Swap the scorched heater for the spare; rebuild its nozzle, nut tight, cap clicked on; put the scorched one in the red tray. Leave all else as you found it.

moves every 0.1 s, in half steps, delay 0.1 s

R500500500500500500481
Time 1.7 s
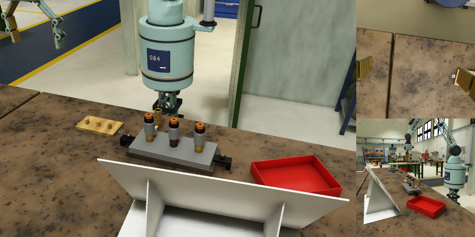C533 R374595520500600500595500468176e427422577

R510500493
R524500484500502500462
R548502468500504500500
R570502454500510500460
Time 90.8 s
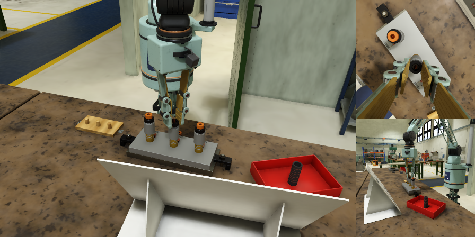C533 R499619438500600500410500457027e493450520

hold
hold
hold
hold
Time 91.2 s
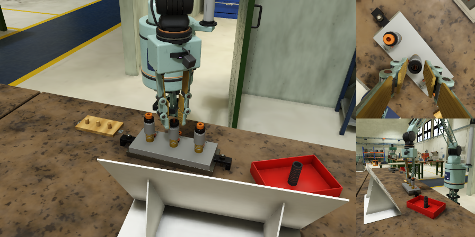C533 R498620438500600500408500461038e493450520

R501500501500466500500
R501500501500432500500
R500500500500416500500
R500500500500416500500
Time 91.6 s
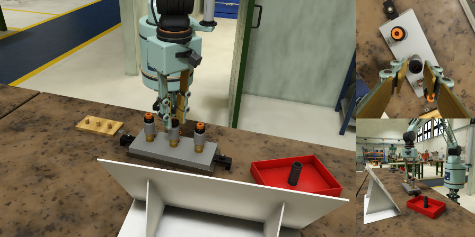C533 R499620438500600500430500428038e493450520

R500500500500418500500
R500500500500418500500
R500500500500416500500
R500500500500416500500
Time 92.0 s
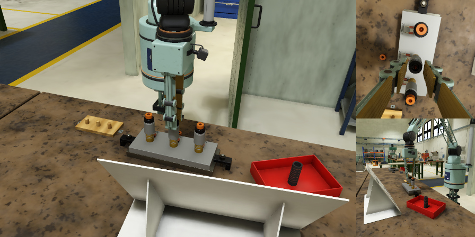C533 R499620438500600500477500403038e493450520

R500500500500418500500
R500500500500418500500
R500500500500418500500
R500500500500418500500
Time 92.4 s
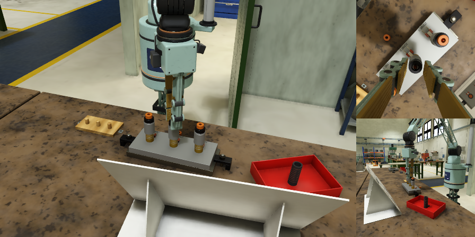C533 R499620438500600500544500410038e493450520

R500500500500416500500
R500500500500416500500
R500500500500418500500
R500500500500418500500
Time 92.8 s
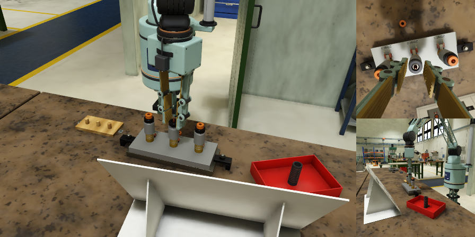C533 R499620438500600500588500452038e493450520

R500500500500418500500
R500500500500418500500
R500500500500416500500
R500500500500416500500
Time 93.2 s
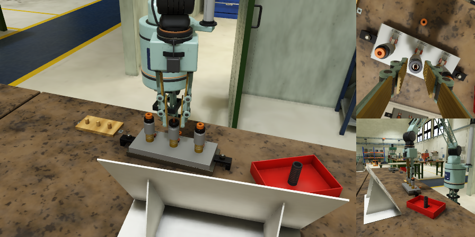C533 R499620438500600500599500511038e493450520

R499500501500418500500
R499500501500418500500
R500500500500418500500
R501500499500418500500
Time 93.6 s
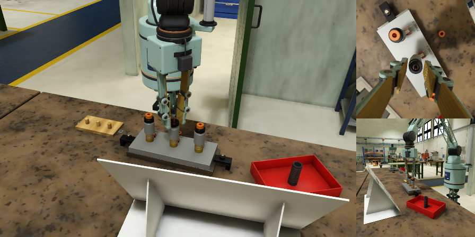C533 R498620438500600500575500566038e493450520

R500500500500416500500
R500500500500416500500
R500500500500418500500
R500500500500418500500
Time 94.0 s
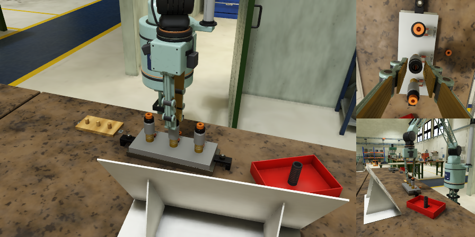C533 R499619438500600500523500597038e493450520

R500500500500418500500
R500500500500416500500
R500500500500416500500
R500500500500418500500
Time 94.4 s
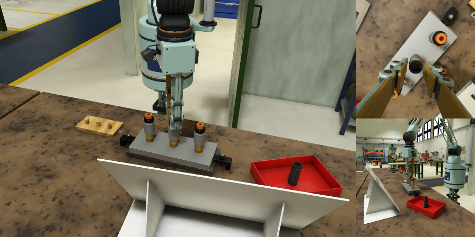C533 R499620438500600500463500593038e493450520

R500500500500418500500
R500500500500418500500
R499500501500420500500
R499500501500434500500
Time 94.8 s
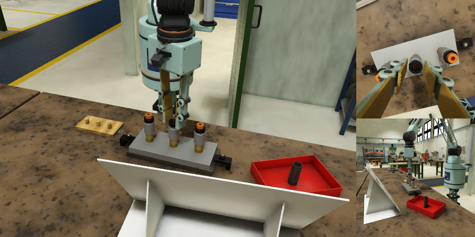C533 R499619438500600500417500555038e493450520

R500500500500452500479
R501500499500476500500
R500500500500492500500
hold
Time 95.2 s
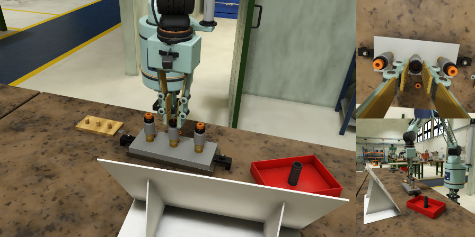C533 R499619438500600500406500535027e493450520

hold
hold
hold
R500500500500534500500
R500500500500568500500
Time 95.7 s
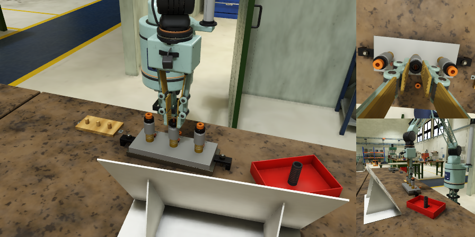C533 R499619438500600500410500543027e493450520

R500500500500584500500
R500500500500584500500
R500500500500582500500
R500500500500582500500
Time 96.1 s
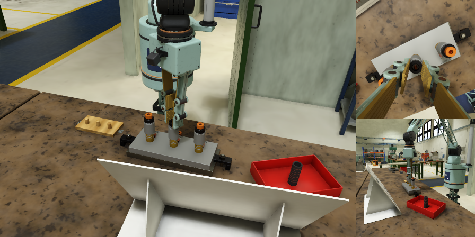C533 R499620438500600500451500587027e493450520

R500500500500584500500
R500500500500584500500
R500500500500582500500
R500500500500582500500
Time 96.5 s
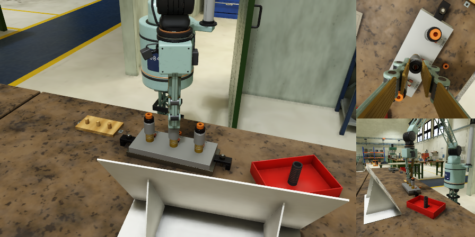C533 R499620438500600500510500599027e493450520

R500500500500584500500
R500500500500584500500
R500500500500584500500
R500500500500582500500
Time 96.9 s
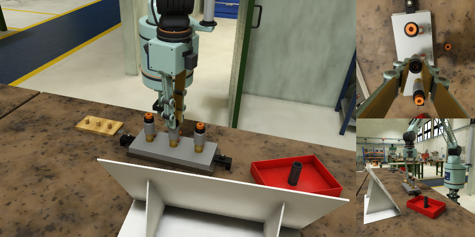C533 R499620438500600500566500575027e493450520

R500500500500582500500
R500500500500582500500
R500500500500584500500
R500500500500584500500
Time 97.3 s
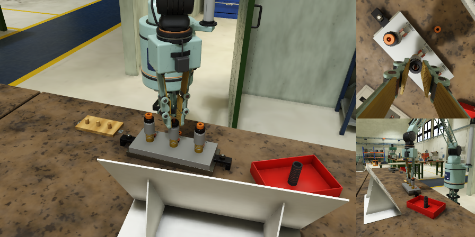C533 R499620438500600500597500524027e493450520

R500500500500584500500
R500500500500582500500
R500500500500582500500
R499500499500584500500
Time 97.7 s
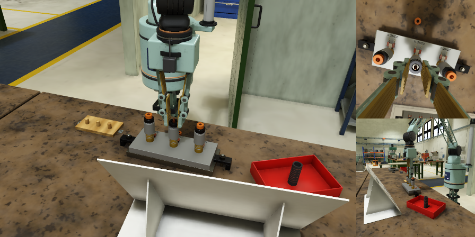C533 R499620438500600500593500464027e493450520

R499500499500584500500
R500500500500584500500
R500500500500582500500
R500500500500582500500
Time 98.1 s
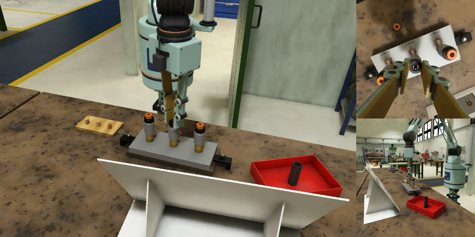C533 R499620438500600500555500417027e493450520

R499500499500582500500
R499500499500582500500
R499500499500584500500
R500500500500584500500
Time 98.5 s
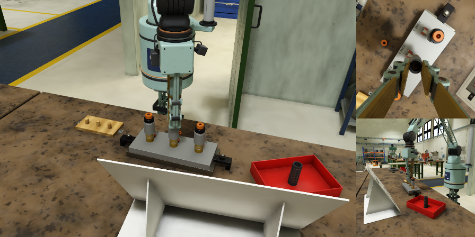C533 R499620438500600500497500400027e493450520

R500500500500584500500
R500500500500584500500
R499500499500582500500
R499500499500582500500
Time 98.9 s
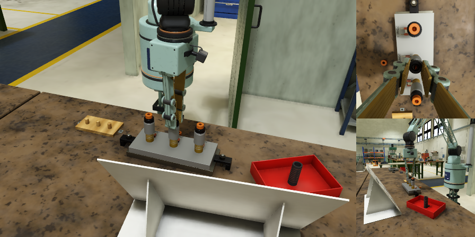C533 R499620438500600500446500416027e493450520

R500500500500580500500
R500500500500566500500
R500500500500548500511
R499500499500526500500
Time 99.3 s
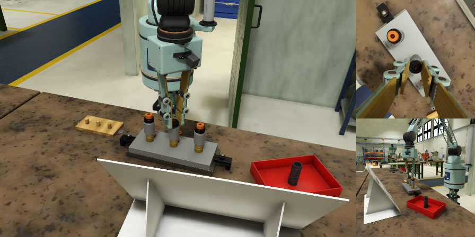C533 R499620438500600500410500457027e493450520

hold
hold
hold
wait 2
R500500503500466500500
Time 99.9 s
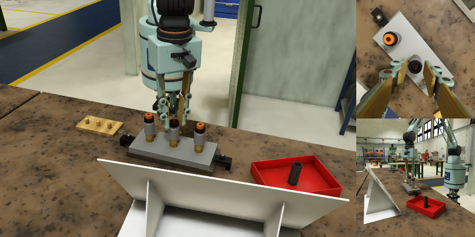C533 R498620438500600500408500461038e493451520

R500500503500432500500
R500500500500418500500
R500500497500416500500
R500500500500416500500
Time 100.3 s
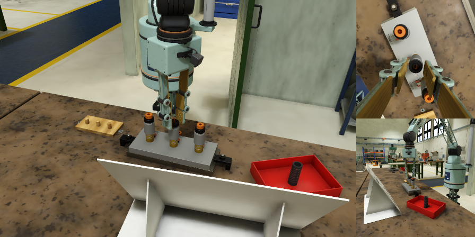C533 R498620438500600500436500423038e493450520

R500500500500418500500
R500500500500418500500
R500500500500416500500
R500500500500416500500
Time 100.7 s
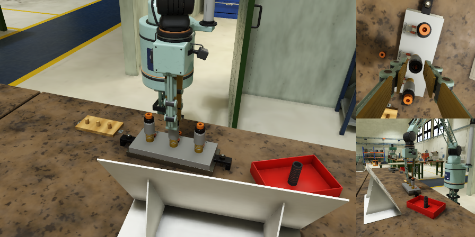C533 R498620438500600500484500401038e493450520

R500500500500418500500
R500500500500418500500
R500500500500418500500
R500500500500416500500
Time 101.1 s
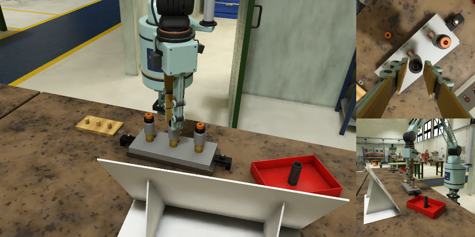C533 R499620438500600500551500414038e493450520

R500500500500416500500
R500500500500418500500
R500500500500418500500
R500500500501418501500
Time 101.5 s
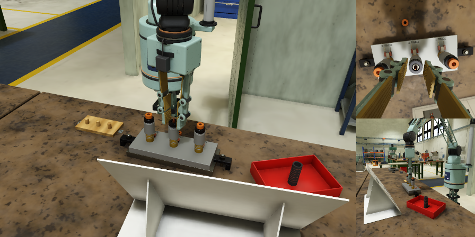C533 R499620438500600500591500458038e493450520

R500500500501416501500
R500500500500416500500
R500502500500418500500
R500500500500418500500
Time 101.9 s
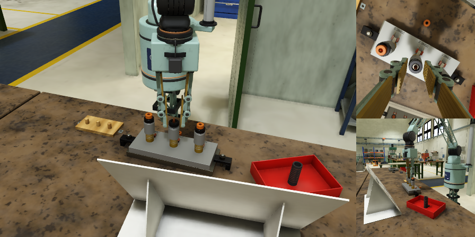C533 R498620438500600500598500519038e493451520

R500500500500418500500
R500500500500416500500
R500500500500418500500
R500500500500418500500
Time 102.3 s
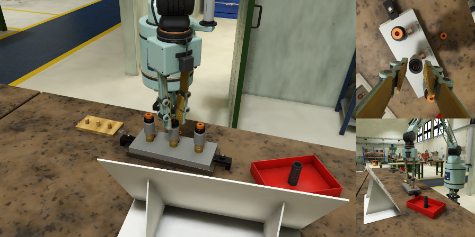C533 R498620438500600500575500566038e493451520

R500500500500416500500
R500500500500416500500
R500500500500418500500
R500500500500418500500
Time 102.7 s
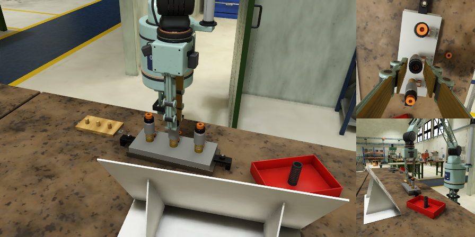C533 R499620438500600500516500599038e493451520

R500500500500418500500
R500500500500416500500
R500500500500416500500
R500500500500418500500
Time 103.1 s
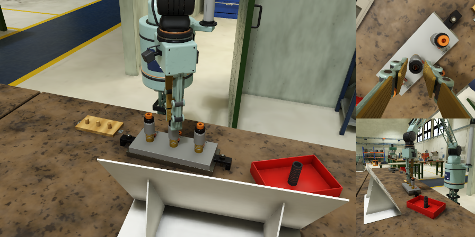C533 R499620438500600500456500590038e493451520

R500500500500418500500
R500500500500420500500
R500500500500434500500
R500500500500452500479
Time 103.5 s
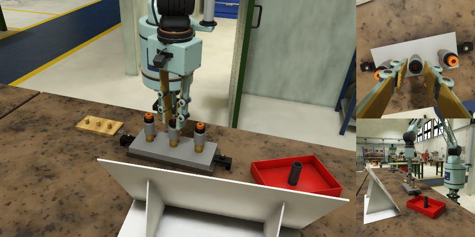C533 R499620438500600500417500555038e493451520

R500500500500476500500
R500500500500492500500
hold
hold
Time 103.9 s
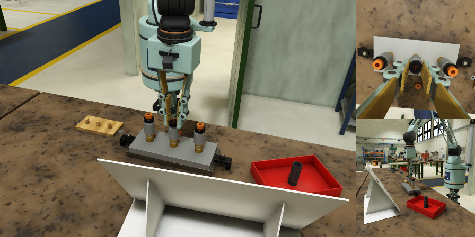C533 R499620438500600500406500535027e493450520

hold
hold
R500500500500534500500
R500500500500568500500
R500500500500584500500
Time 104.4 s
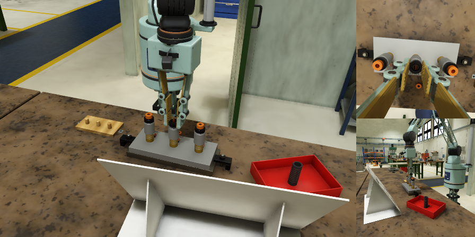C533 R499620438500600500413500550027e493451520

R500500500500584500500
R500500500500584500500
R500500500500584500500
R500500500500584500500
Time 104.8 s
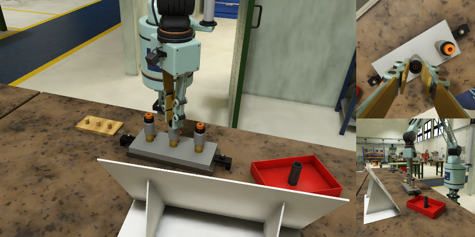C533 R499620438500600500459500591027e493451520

R500500500500584500500
R500500500500584500500
R500500500500584500500
R500500500500584500500
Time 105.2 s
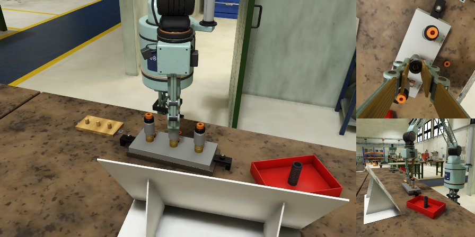C533 R499620438500600500519500598027e493451520

R500500500500584500500
R500500500500584500500
R500500500500584500500
R500500500500584500500
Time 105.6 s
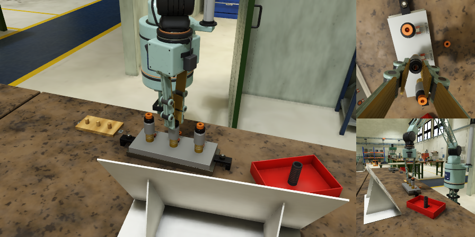C533 R499620438500600500573500569027e493451520

R500500500500584500500
R500500500500584500500
R500500500500582500500
R500500500500584500500
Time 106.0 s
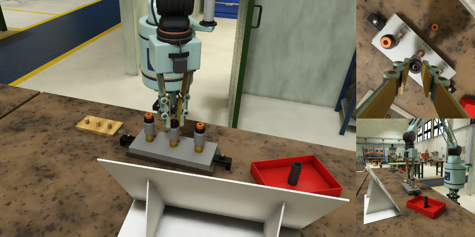C533 R499620438500600500598500521027e493451520

R499500499500584500500
R499500499500584500500
R499500499500584500500
R500500500499584501500
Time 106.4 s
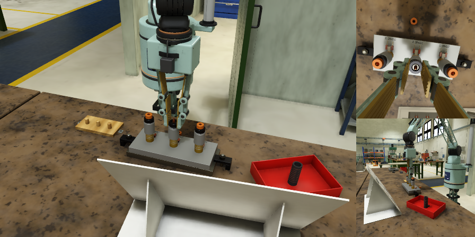C533 R499620438500600500589500454027e493451520

R500500500500584500500
R499500499500584500500
R499500499500584500500
R499500499500582500500
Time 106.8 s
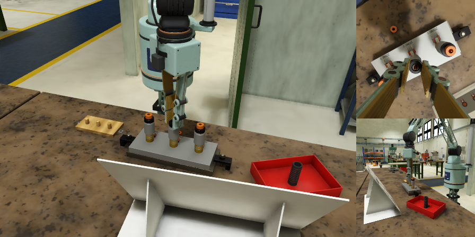C533 R499620438500600500545500411027e493451520

R499500499500582500500
R499500499500584500500
R500500500500584500500
R499500499500584500500
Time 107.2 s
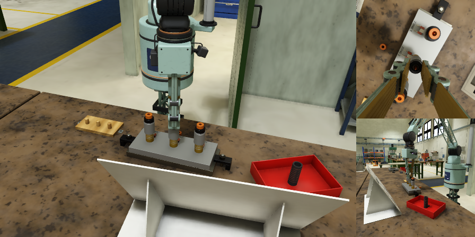C533 R499620438500600500485500401027e493451520

R499500499500584500500
R497500500500584500500
R500500500500578500500
R500500500500562500500
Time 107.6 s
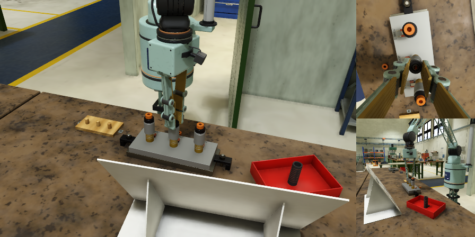C533 R499620438500600500431500428027e493451520

R500500500500542500511
R497500500500522500500
hold
hold
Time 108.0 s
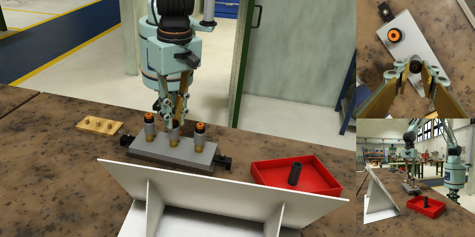C533 R498620438500600500414500449034e493451520

R503500500500500500500
hold
R500500500
hold
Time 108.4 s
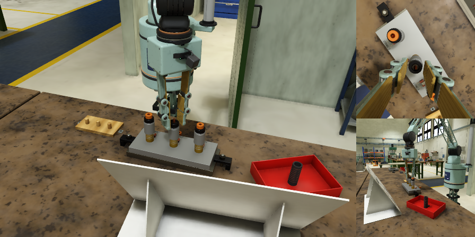C533 R499620438500600500414500449038e493451520

hold
hold
R500500500500466500500
R500500500500432500500
